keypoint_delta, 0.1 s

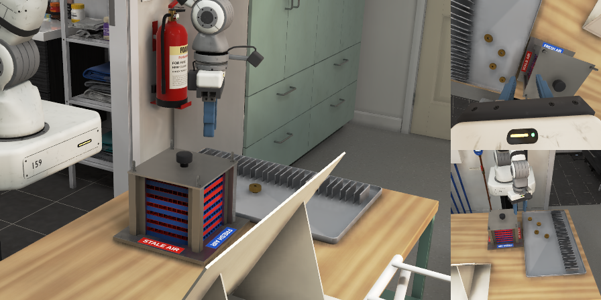R -18 447 1326, 0 100 -4, -7 -4 -100, 42. Base. Camera 643, 1 35 94, 100 -3 0

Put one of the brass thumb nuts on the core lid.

R519528536490500503511501503
